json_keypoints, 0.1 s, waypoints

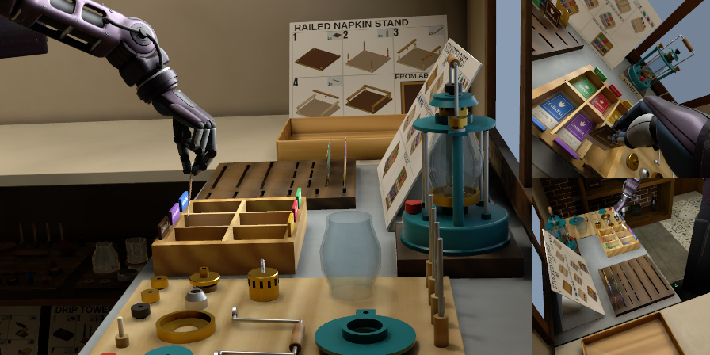R 175 -509 964, -14 -1 -99, 79 -60 -11, 0, tips 12 34 106, 21 44 106, 5 46 105, -8 35 48, -18 35 43. Base. Camera -390 -1686 1263, 49 84 -24, 85 -52 -6
{"arm": {"points": [191.9, -507.3, 1083.1, 166.8, -503.0, 965.4, 182.6, -515.0, 963.3], "thumb": [12.4, 33.8, 105.6], "index": [21.2, 44.1, 106.1], "middle": [5.2, 46.4, 105.4], "ring": [-8.1, 35.1, 48.5], "little": [-18.2, 34.8, 43.4]}, "base": [0.0, 0.0, 0.000]}

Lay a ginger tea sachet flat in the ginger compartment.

{"arm": {"points": [159.1, -532.5, 1064.1, 132.7, -527.6, 946.7, 148.5, -539.6, 944.3], "thumb": [15.4, 44.8, 101.6], "index": [19.7, 39.1, 104.3], "middle": [5.3, 42.1, 103.1], "ring": [-8.3, 34.4, 49.2], "little": [-17.7, 33.9, 44.1]}}
